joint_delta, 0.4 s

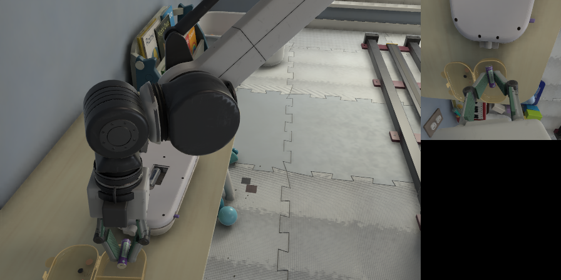R joints -26 79 129 -1 86 105, 820 382 43, 8 1 -100, -98 -19 -8, 14. Torso joints 22. Camera 618 776 556, 13 -81 -58, -99 -16 0

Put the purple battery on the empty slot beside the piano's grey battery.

R527452506527510100486
